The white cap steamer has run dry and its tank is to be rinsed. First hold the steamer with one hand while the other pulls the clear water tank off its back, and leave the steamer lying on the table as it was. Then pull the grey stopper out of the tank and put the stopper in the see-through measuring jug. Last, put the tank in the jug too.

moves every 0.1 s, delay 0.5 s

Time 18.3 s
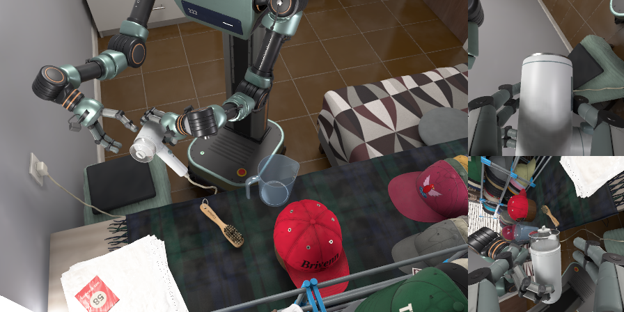C555 R415712408572562470433574493086t500448646i512551647m488551647e407704492 L431729429428558537549581468060t500539645i512461646m488464646e508733468

R511506497
R516510496499499500500
R519513495
R519512494499499501500
R516511495
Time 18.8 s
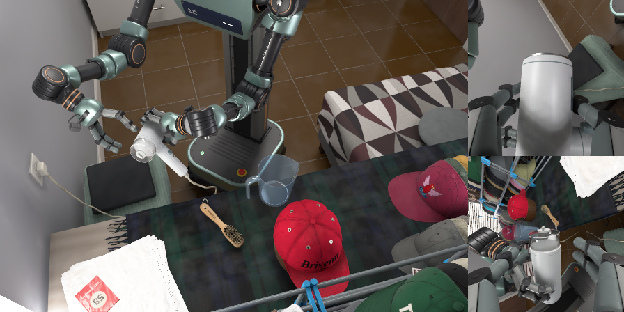C555 R416712408572562470433574493086t500448646i512551647m488551647e407704492 L431729429428558537549581468060t500539645i512461646m488464646e508733468

R511508497t500504500i500497500m500497500
R507504499i500496500m500496500
R504501500
R502500501t500504500
Rt500518498i500488499m500488499
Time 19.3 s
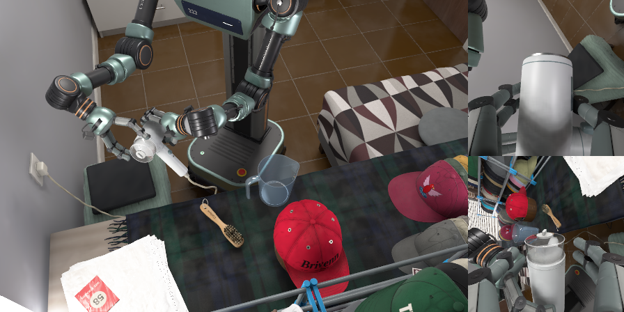C555 R425719404573562471433574490086t500448646i512551647m488551647e414706491 L431729429428558537549581469060t500539645i512461646m488464646e508733468

Rt500502500i500497500m500497500
Rt500514498i500486499m500486499
Rt500524495i500480497m500479497
Rt500538487i500469493m500469493
hold
